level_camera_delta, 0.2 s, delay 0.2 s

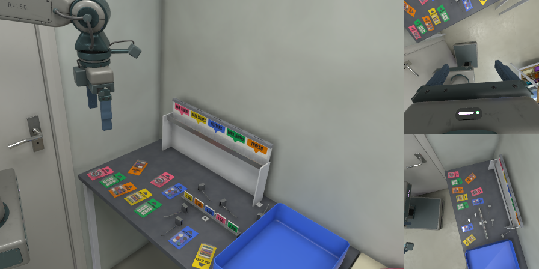R -212 364 702, 0 100 0, 50 0 -87, 110. Base. Camera 906, 4 50 87, 100 -8 0

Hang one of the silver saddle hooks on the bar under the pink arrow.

R503501501500500500500 B576500501
